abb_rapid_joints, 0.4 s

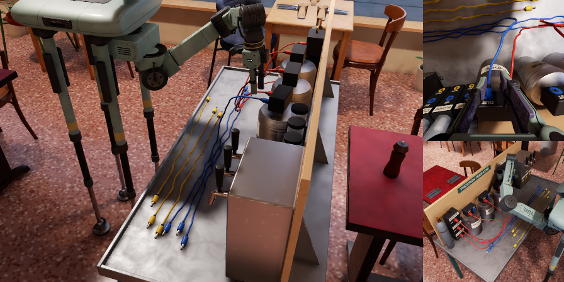R joints -36 120 68 89 -115 -109 -56, 683 -130 294, 10 5 -99, 12 99 6, 25. Torso joints 570. Base. Camera 877 -1232 922, -24 75 -62, 95 30 0
MoveAbsJ [-35.6,120.5,68.0,89.5,-115.4,-109.1,-55.9], vmax, fine, tool0;
g_MoveTo 25.2;
Set_torso [570.0];
Set_base [0.0,0.0,0.0];

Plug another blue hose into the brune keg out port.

MoveAbsJ [-53.3,122.9,56.1,102.5,-125.7,-111.2,-71.1], vmax, fine, tool0;
Set_base [0.3,-0.1,0.0];
